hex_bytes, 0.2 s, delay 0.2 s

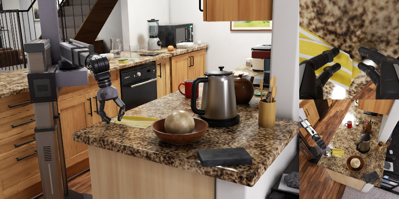R -179 459 1474, 19 98 -3, -98 19 7, 36, tips 18 -26 146, 18 26 147, -18 26 147, -18 -26 146. Camera 1405, -1 25 97, 100 4 0

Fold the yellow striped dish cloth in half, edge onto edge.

8057E88057707FC7DCB97800800800800800800800800800800800800
